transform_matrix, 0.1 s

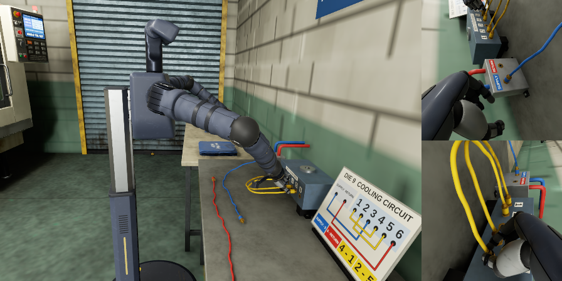R 613 -231 939, 66 -12 -75, 18 98 1, 0, tips 16 37 124, 16 55 125, 7 44 63, -10 41 57, -21 41 52. L 636 295 1042, 69 4 -72, -6 100 -1, 19, tips 15 -23 124, 15 -71 125, 7 -44 74, -10 -41 66, -22 -40 59. Base. Camera -15 -1165 1459, 26 93 -27, 97 -26 3
right matrix: -0.732 0.182 0.656 0.613 0.141 0.983 -0.116 -0.231 -0.666 0.007 -0.746 0.939; gripper: 0.000; thumb: 0.016 0.037 0.124; index: 0.016 0.055 0.125; middle: 0.007 0.044 0.063; ring: -0.010 0.041 0.057; little: -0.021 0.041 0.052
left matrix: -0.721 -0.062 0.690 0.636 -0.050 0.998 0.038 0.295 -0.691 -0.007 -0.722 1.042; gripper: 0.019; thumb: 0.015 -0.023 0.124; index: 0.015 -0.071 0.125; middle: 0.007 -0.044 0.074; ring: -0.010 -0.041 0.066; little: -0.022 -0.040 0.059
base: 0.000 0.000 0.000

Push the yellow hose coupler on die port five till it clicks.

right matrix: -0.725 0.189 0.662 0.610 0.143 0.982 -0.124 -0.232 -0.674 0.004 -0.739 0.939; thumb: 0.017 0.054 0.118; index: 0.019 0.040 0.119; middle: 0.007 0.045 0.063; little: -0.021 0.041 0.051
left matrix: -0.724 -0.062 0.687 0.640 -0.050 0.998 0.039 0.294 -0.688 -0.006 -0.725 1.040; middle: 0.006 -0.044 0.073; little: -0.021 -0.040 0.059
base: 0.000 0.000 0.001
